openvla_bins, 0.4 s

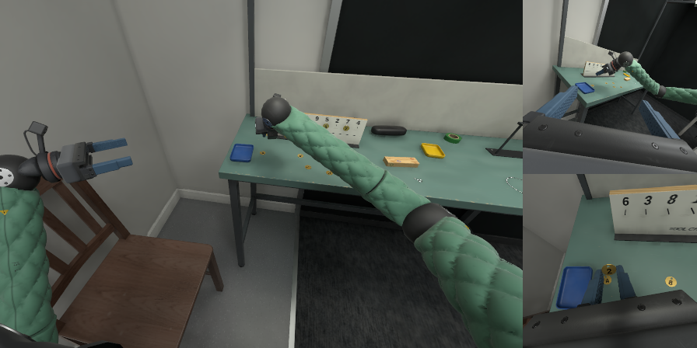R 28 -157 854, -7 12 99, 99 -6 8, 24. L -346 -57 550, 84 -29 45, 54 47 -70, 110. Camera 543, 1 -75 -66

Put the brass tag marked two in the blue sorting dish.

67 143 134 115 117 117 42 128 128 128 128 128 128 255
